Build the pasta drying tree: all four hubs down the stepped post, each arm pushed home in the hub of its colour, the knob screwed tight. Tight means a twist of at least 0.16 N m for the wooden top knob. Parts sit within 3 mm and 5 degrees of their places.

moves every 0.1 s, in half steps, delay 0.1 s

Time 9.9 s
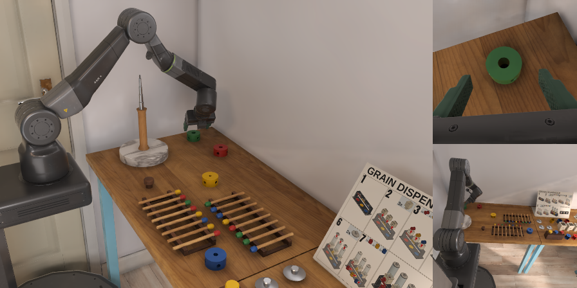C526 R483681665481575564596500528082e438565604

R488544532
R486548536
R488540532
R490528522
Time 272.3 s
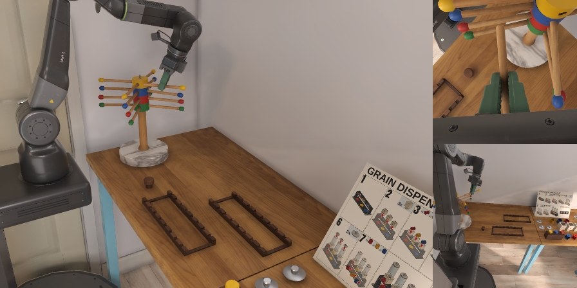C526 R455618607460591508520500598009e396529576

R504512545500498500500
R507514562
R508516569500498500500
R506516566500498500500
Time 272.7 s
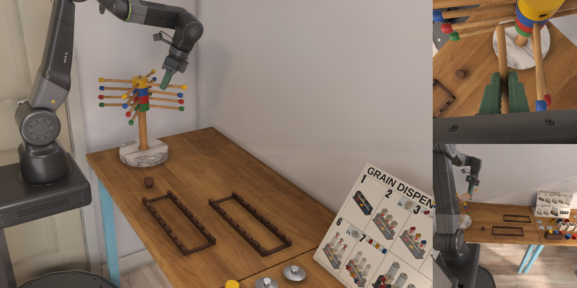C526 R457620616460591508519500598009e400531580

R504512550
R501506531
R494502513
R490498502
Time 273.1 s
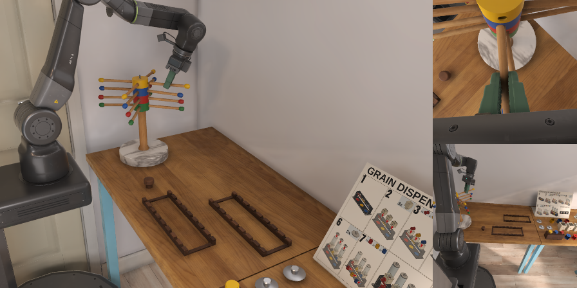C526 R458623627460591507518501598009e403534586

R489498500
R488498501500498500500
R487500501
R487500501
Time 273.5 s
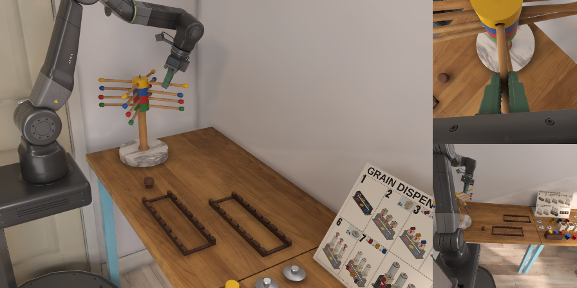C526 R456623628460591507518500598009e402533586

hold
hold
hold
hold
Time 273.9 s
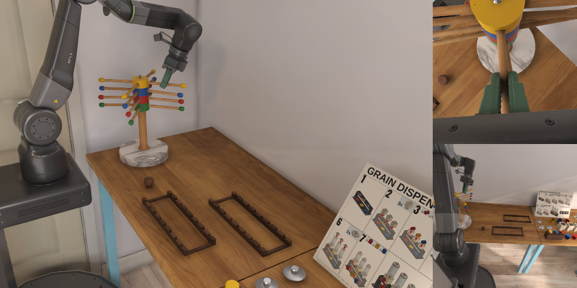C526 R454623628460591507517500598009e401533586

hold
R497498497
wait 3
R496498498
R491498500
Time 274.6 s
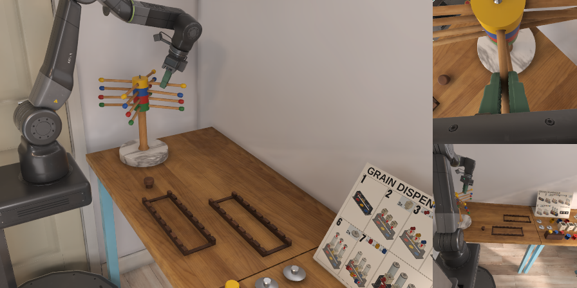C526 R454623628460591507518500598009e401533586

R488498501
R488498501
R489498500
R489498500
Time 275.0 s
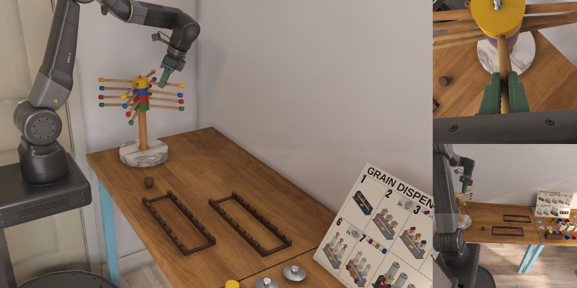C526 R453623628460591507517500598009e400532586

R491498500
R494498499
hold
hold
R496500498500500500517
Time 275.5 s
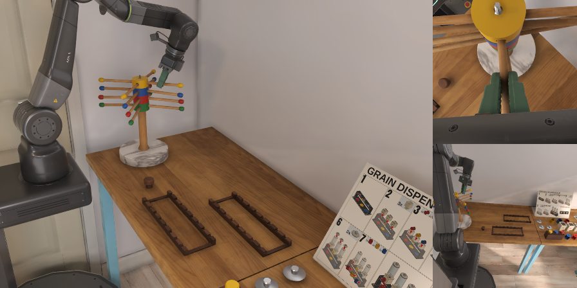C526 R452623628460591507518500598009e399532585

hold
hold
hold
hold
hold
